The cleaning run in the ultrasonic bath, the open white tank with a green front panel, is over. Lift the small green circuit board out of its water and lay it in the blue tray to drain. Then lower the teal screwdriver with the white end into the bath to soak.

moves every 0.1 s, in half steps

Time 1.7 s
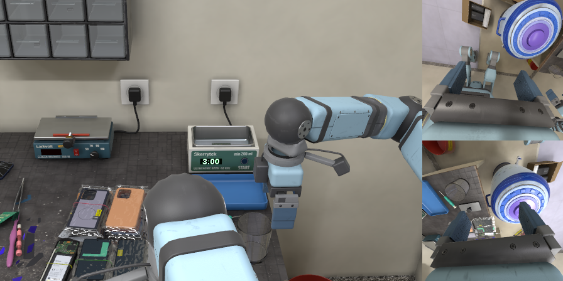C531 R532660455500600500507500400094e606645515 L494628353500600500493500600094e526595259

R500500500500500500479
R497502510500496500500
R495504526502492499500
R494508550501484497500
R488510573503474497500
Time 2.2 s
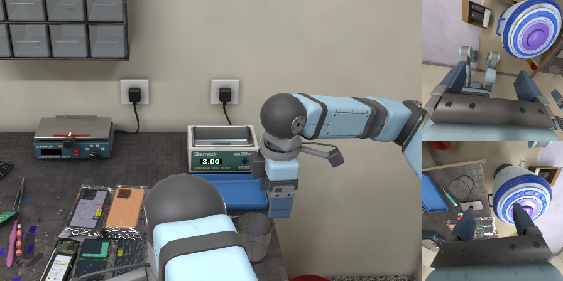C531 R531661463501600501517500401073e609648515 L494628353500600500493500600094e526595259

R485512592503470497500
R483514599504466499500
R484516603506464498500e527518498
R483514605505464496500
R481514604505466496500
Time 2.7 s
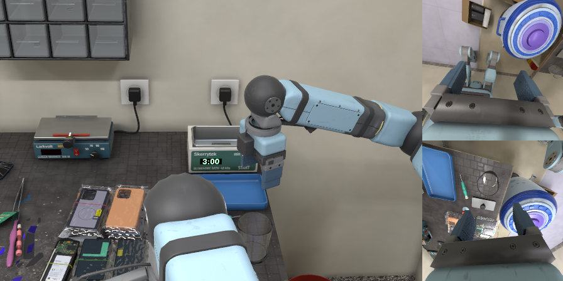C531 R527665491503600504547502412073e615654514 L494628353500600500493500600094e526595259

R481514604506466498500
R483514605506464498500
R483514605506464498500
R481514604506464498500e501488502
R481514604506464498500
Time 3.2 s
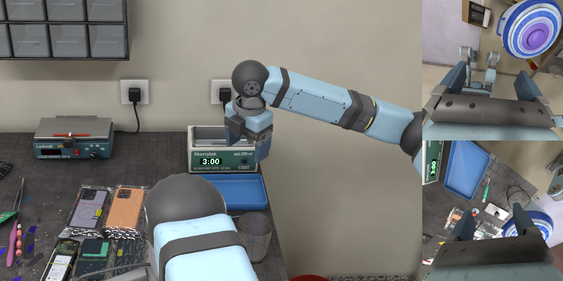C531 R522669519504600509574503433073e616654514 L494628353500600500493500600094e526595259

R481514604505464496500
R481514604506466498500
R481514604506466498500
R481514604506464498500
R479512605506464498500
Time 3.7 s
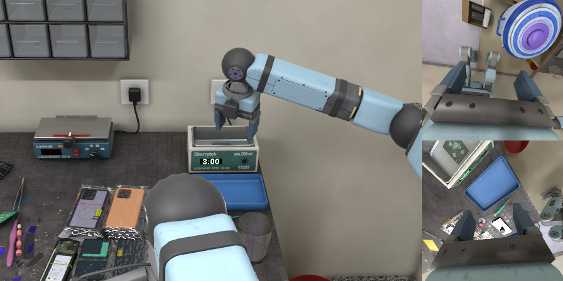C531 R517674548503599514592503461073e611649514 L494628353500600500493500600094e526595259

R481512604506464498500
R481512604506464498500
R479514605506464498500
R479514601506466498500
R481512593506468498500
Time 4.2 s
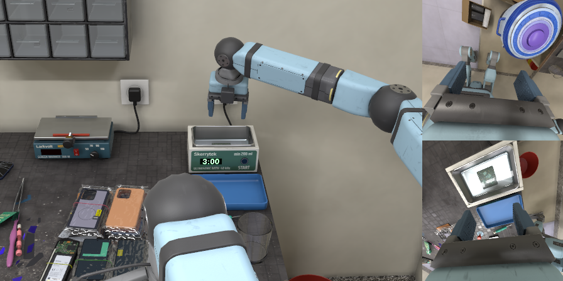C531 R513678576501598517600500494073e598638514 L494628353500600500493500600094e526595259

R485508577506474500500e439452487
R488502552506482500500
R492498529504490500500
R495500510
R497500503
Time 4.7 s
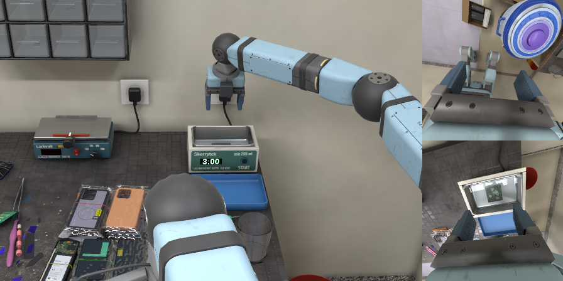C531 R511679586499598520600500506073e587631512 L494628353500600500493500600094e526595259

hold
hold
R500504500 L500506500
R500520500e500516500 L500520500e500518500
R500536500e500534500 L500536500e500536500
R498546501e500544500 L498544501e500544500
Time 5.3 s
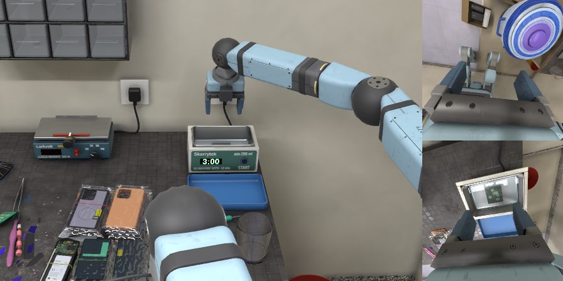C531 R511683586499598520600500505073e587634512 L494632353500600500493500600094e526599259

R498544501e500542500 L498544501e500542500
R500536500e500540500 L502536499e500538500
R500520500e500528500 L502520499e503526501
hold
hold
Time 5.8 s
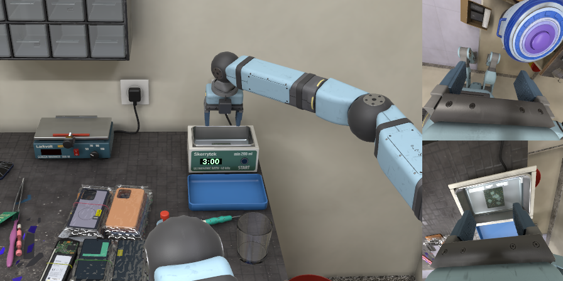C531 R510691587499598520600500505073e587643512 L494640353500600500493500600094e526607259

hold
hold
hold
R501514502497498499500
R501530504496498500500e485492495
